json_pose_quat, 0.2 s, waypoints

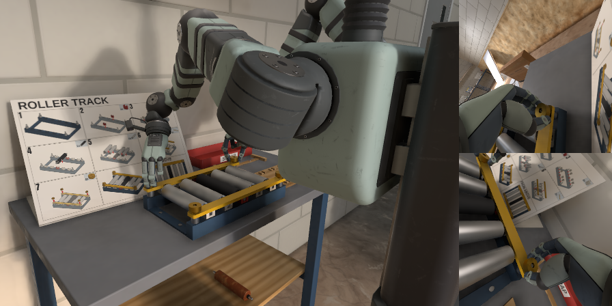R 472 -155 73, 0 1 -100, 92 38 0, 18, tips 8 25 104, 21 55 106, 6 57 105, -9 36 47. L 474 141 73, -2 0 -100, 75 -67 -2, 17, tips 17 -24 104, 19 -57 106, 4 -51 105, -8 -35 47. Base. Camera -173 524 375, 67 -68 -29, -71 -71 2
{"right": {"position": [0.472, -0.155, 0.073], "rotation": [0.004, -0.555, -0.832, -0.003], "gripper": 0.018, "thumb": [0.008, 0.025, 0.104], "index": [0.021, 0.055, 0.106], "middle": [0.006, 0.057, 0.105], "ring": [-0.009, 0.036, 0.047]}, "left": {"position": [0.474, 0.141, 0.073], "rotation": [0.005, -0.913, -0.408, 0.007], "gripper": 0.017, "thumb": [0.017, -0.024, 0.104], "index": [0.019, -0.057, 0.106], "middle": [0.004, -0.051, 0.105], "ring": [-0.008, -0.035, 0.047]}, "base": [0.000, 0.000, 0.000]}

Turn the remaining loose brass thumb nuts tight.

{"right": {"position": [0.473, -0.158, 0.073], "rotation": [0.006, -0.601, -0.799, 0.002], "gripper": 0.003, "thumb": [0.021, 0.047, 0.095], "index": [0.018, 0.042, 0.101], "middle": [0.005, 0.044, 0.100], "ring": [-0.009, 0.035, 0.047]}, "left": {"position": [0.476, 0.142, 0.074], "rotation": [0.004, -0.933, -0.360, 0.003], "gripper": 0.002, "thumb": [0.011, -0.045, 0.096], "index": [0.018, -0.042, 0.101], "middle": [0.005, -0.046, 0.102], "ring": [-0.009, -0.036, 0.047]}}
